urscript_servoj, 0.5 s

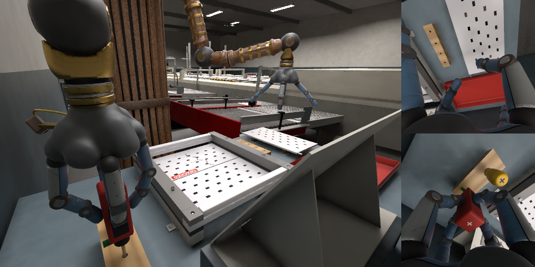R joints -1 33 15 53 -7 -86 -101, 760 -312 193, -1 2 -100, 0 100 2, 35, tips 0 -28 178, 30 -2 178, 2 27 178, -24 -2 178. L joints 34 8 -2 95 0 -103 -93, 518 518 239, 0 0 -100, -50 87 0, 54, tips 0 37 179, 144 0 159, 0 -37 179, -146 0 158. Torso joints 731. Base. Camera 1063 -339 420, -78 53 -33, 56 83 0
servoj([-0.0156, 0.5720, 0.2570, 0.9273, -0.1195, -1.4941, -1.7580]) # right
rq_move(209) # right
set_thumb([0.000, -0.028, 0.178]) # right
set_index([0.030, -0.002, 0.178]) # right
set_middle([0.002, 0.027, 0.178]) # right
set_ring([-0.024, -0.002, 0.178]) # right
servoj([0.5959, 0.1381, -0.0296, 1.6601, 0.0059, -1.7971, -1.6151]) # left
rq_move(184) # left
set_thumb([0.000, 0.037, 0.179]) # left
set_index([0.144, 0.000, 0.159]) # left
set_middle([0.000, -0.037, 0.179]) # left
set_ring([-0.146, 0.000, 0.158]) # left
set_torso([0.731])
set_base([0.000, 0.000, 0.0000])

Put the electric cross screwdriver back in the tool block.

servoj([-0.0101, 0.5787, 0.2548, 0.8878, -0.1200, -1.4588, -1.7565]) # right
rq_move(228) # right
set_thumb([0.000, -0.017, 0.172]) # right
set_index([0.013, -0.001, 0.170]) # right
set_middle([0.001, 0.009, 0.169]) # right
set_ring([-0.007, -0.001, 0.169]) # right
servoj([0.5958, 0.1384, -0.0297, 1.6592, 0.0059, -1.7969, -1.6150]) # left
set_index([0.147, 0.000, 0.156]) # left
set_ring([-0.146, 0.000, 0.157]) # left
set_base([0.000, 0.000, 0.0001])
